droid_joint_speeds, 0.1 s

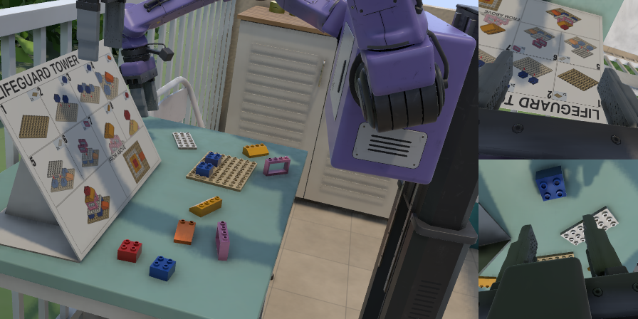R joints 112 26 39 71 -17 -90 58, 551 -230 84, -28 4 -96, -14 -99 0, 53. L joints 157 8 18 88 10 -87 44, 521 181 324, 0 0 -100, 0 100 0, 94. Torso joints 689. Base. Camera 233 955 515, 5 -91 -40, -98 -12 14

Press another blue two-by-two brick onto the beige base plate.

[-0.13, -0.07, -0.02, -0.13, -0.01, 0.08, -0.08, 0.43, 0.00, 0.00, 0.00, 0.00, 0.00, 0.00, 0.00, 0.00, 0.000, 0.000, 0.000, 0.00]
